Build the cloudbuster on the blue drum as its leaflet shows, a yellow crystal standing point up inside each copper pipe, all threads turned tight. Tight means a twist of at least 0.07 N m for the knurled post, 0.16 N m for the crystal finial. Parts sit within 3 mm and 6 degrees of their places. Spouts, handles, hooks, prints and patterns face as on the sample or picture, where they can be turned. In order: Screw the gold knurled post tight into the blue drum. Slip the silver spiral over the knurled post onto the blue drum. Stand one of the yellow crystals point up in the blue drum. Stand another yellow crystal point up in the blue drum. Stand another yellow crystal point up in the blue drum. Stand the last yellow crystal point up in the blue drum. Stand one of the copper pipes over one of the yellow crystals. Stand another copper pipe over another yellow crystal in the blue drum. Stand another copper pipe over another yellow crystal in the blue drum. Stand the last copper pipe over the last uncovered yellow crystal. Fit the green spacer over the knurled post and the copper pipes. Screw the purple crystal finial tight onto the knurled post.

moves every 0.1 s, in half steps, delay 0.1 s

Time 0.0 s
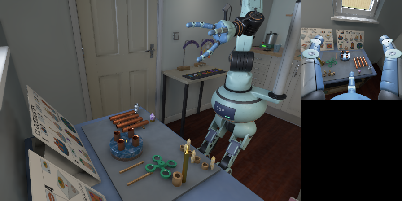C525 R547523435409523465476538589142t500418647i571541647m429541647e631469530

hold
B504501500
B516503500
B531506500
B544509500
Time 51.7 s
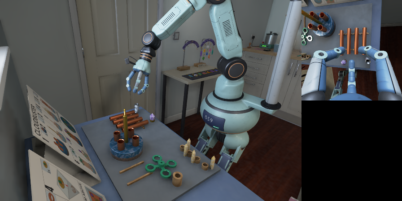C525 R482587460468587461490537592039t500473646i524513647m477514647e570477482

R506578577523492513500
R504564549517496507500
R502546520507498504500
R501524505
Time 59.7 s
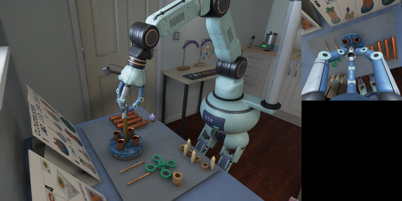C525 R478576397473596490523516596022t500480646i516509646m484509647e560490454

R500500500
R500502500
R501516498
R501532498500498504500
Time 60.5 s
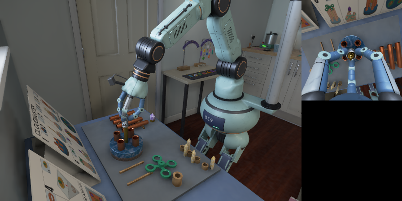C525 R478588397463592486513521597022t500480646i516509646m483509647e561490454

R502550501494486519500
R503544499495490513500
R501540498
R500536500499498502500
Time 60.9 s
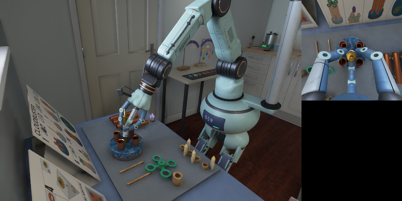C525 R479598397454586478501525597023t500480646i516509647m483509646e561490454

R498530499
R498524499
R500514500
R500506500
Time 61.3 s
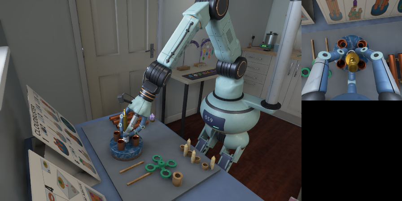C525 R479604397454586478501525597023t500480646i517509647m483510646e559492452

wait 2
Rt500503499i496498499
Rt500501500i499499500m501499500
Rt500499500i501500500m499501500
Rt500497500i503501500m497502500
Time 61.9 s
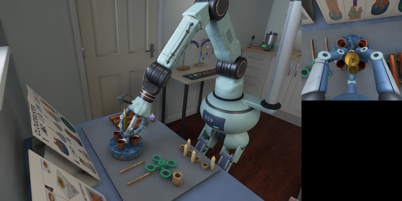C525 R479604397454586478501525597024t500480647i517509647m483510646e558492452

Rt500496500i503502500m496502500
hold
Rt500499500i503502500
Ri502502499
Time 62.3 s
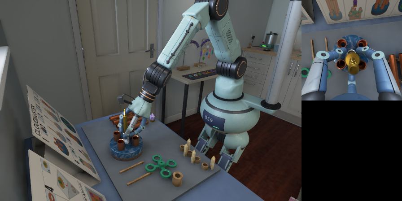C525 R479604397453586478501525597031t500476647i520510647m479512647e558492452

hold
Ri500501500
hold
hold
R500480500
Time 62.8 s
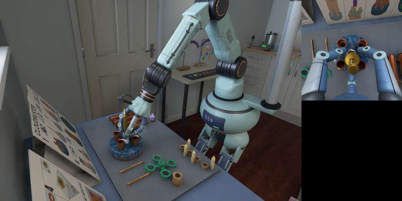C525 R479604397453586478501525597033t500476647i522512647m479512647e558492452

R502460501t500499500
R511452504507494500500
R526456508514484499500t500501500i499499500m501500500
R552474509529466498500t500504499i494497498m505497498
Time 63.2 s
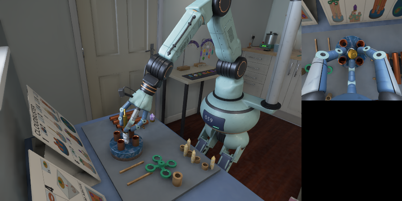C525 R480596397454586479497522598033t500475647i521512647m479512647e562489454

R575492510543448497500t500504500i496498500m503498500
R582504501550438497500t500503499i496498498m504498499
R586508491550432497500t500501501i500500501m500500501
R583508480549430496500t500503499i496498499m503498499
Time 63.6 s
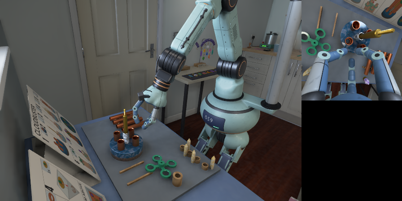C525 R496595399462592491459492591024t500479646i517510646m483510646e568485455

R580510472547428495500t500500501i501501501m500500501
R575510465547430495500
R571510460546430496500
R570508457544430495500
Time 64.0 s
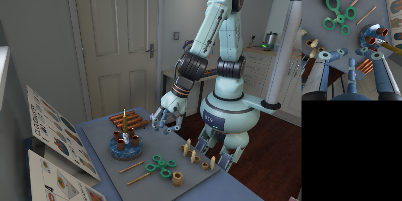C525 R514597393466594505419468549024t500480647i517510646m483510647e573485450

R573508457545428494500
R573508457545428494500
R574512459545430494500
R571514465542434494500
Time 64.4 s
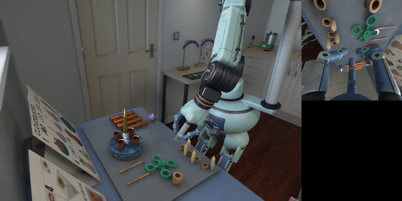C525 R530598384463591517407465488025t500479647i518510647m483510647e578489440

R563516471540442495500
R539522483525464496500
R517528494511486497500
R503520499
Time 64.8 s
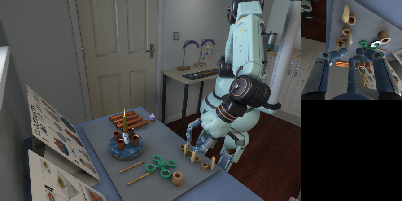C525 R541602379459588525417475449025t500479647i518510647m483510647e583494431

R500508500500500500500
hold
hold
hold
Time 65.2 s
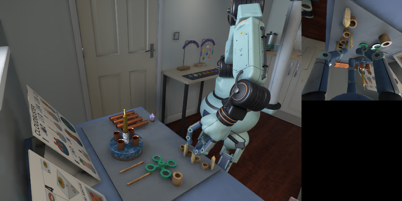C525 R541604379459587526418476449025t500479647i518510647m483510647e583495430

R499510502
R500522504
R500530504
R499532502
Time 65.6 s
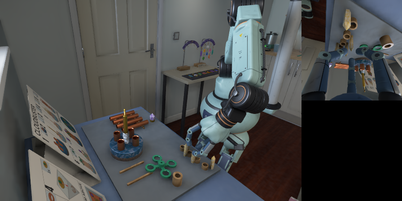C525 R541607380459587525418476449025t500479647i518510647m483510647e583496429

R500528500
R500522500
hold
R500504500
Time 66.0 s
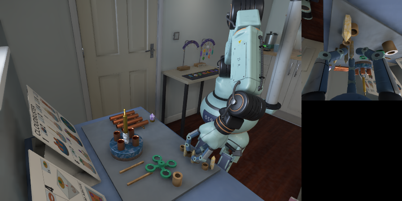C525 R541613380459587526417476449025t500479647i518510647m483510647e582499427

hold
Rt500506500i496497500m505497500
hold
Rt500506500i495497500m505497500
Rt500506500i495497500m506497500
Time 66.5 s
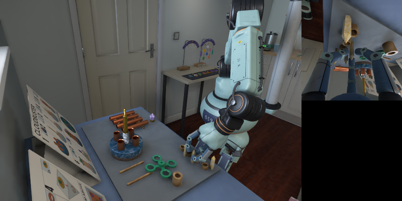C525 R541613380459587525417476449017t500484647i515508647m486508647e582499427

Rt500506500i495497500m505497500
Rt500502499i499499499m502499499
Rt500504497i495497496m506497496
Rt500505497i493496496m507496495
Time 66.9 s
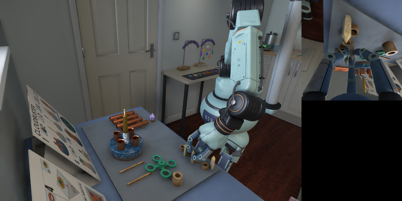C525 R541613380459587525417476449012t500487648i513508648m488507648e582499427

hold
Ri494496497m504498498
hold
Ri495495497
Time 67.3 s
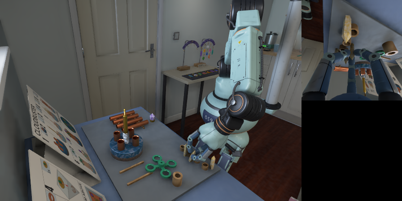C525 R541613380459587525417476449010t500488647i512508647m490506646e582499427

Rt500503498i496496498m503499499
R498488499
R495468497
R475456488498504499500
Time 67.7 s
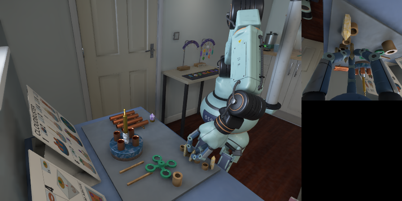C525 R540611380459587525417476449010t500488647i512508647m490506646e582499427

R442452472494512499500
R413452462492516498500
R399448463490518497500
R395446474490518497500i496495497m503500499
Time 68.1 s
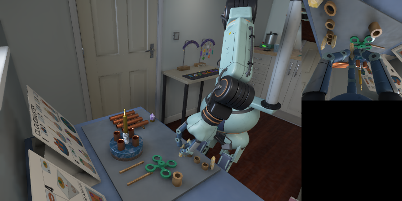C525 R527600373463589525413475458010t500487646i512508647m490506646e578499428

R392442487489518496500
R393446501489518496500
R390450515491516495500
R390462531492516493500i496497498m502498499
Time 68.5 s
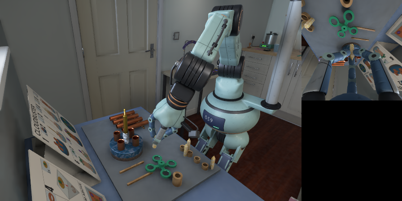C525 R503589371470593523407476473009t500488646i512506646m490507646e567505429

R391478546493516492500
R398498557495514488500
R410520561498512487500
R435534548499508490500
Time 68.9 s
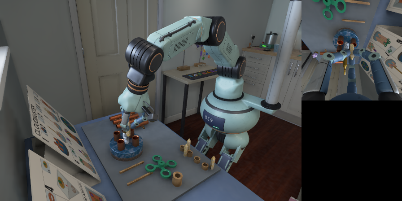C525 R481586382480596521403483484009t500488646i512506646m490506646e553514432

R467536525
R491526508500502500500
hold
R500504500
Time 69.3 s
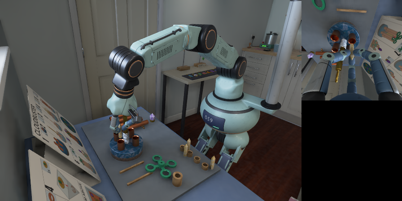C525 R474592387484596522402487488009t500488646i512506646m490506646e546521433

hold
hold
hold
R501502498498500499500
R499504497496500495500
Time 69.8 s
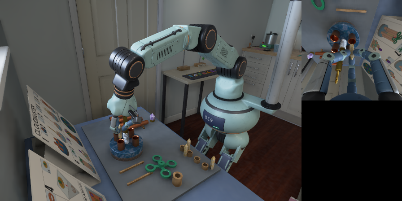C525 R474592387484596521402487488009t500488646i512506646m490506646e546520433

R499508497496500495500
R500510500
R500512500
R500512500
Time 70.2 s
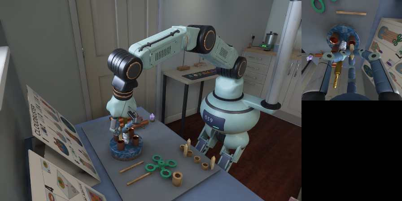C525 R474594387486597519401489488009t500488646i512506646m490506646e546521434

R500512500
R500510500i496498499m502497499
R500510500
R500512500
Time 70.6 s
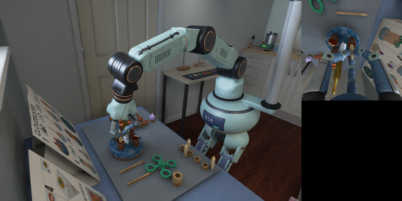C525 R474597387486597519401489488009t500488646i511506646m489506647e545522434

R500512500
R500510500
R500510500
R500512500
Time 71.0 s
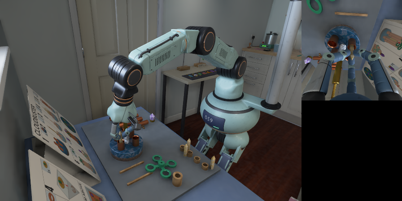C525 R474599387486597519401489488009t500488646i511507647m489505647e545522433

R500512500
R500512500
R500512500
R500510500
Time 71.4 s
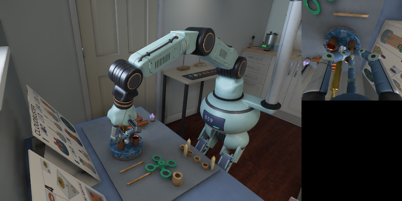C525 R474602387486597519401489488009t500488646i511507647m489505647e545523433

R500508500i498497498m503499498
hold
hold
hold
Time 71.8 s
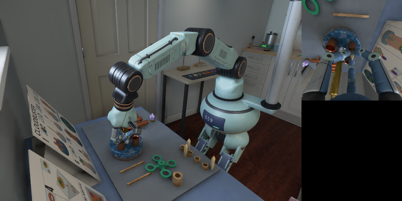C525 R474603387486597519401489488009t500488646i511506646m489506646e545524433

Rt500502499m502499499
Rt500501500i499499500m501500500
Rt500499500i501501500m499501500
Rt500497500i503502500m497502500
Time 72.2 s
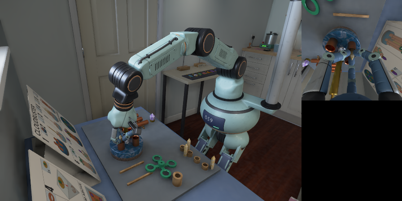C525 R474603387486597519401489488010t500488646i512507646m489506646e545524433

Rt500494500i505503500m495502500
Rt500492500i506503500m494503500
Rt500492500
Rt500497500i502501500
